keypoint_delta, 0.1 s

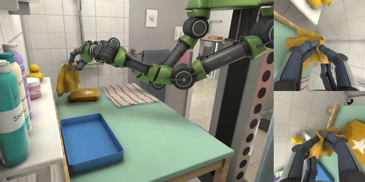R -339 218 1033, -78 60 -18, 39 70 60, 0, tips 0 -5 145, 12 9 147, -12 13 145. L -328 216 950, -80 57 19, -42 -76 50, 0, tips 0 5 143, 12 -10 145, -12 -10 146. Base. Camera 1238, 1 34 94, 100 -3 0

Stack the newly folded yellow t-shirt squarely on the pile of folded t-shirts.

R492505523495492500494492500t500530479i500472485m500481492 L492505523496492499494493498t500474483i500522489m500523488 B500500500
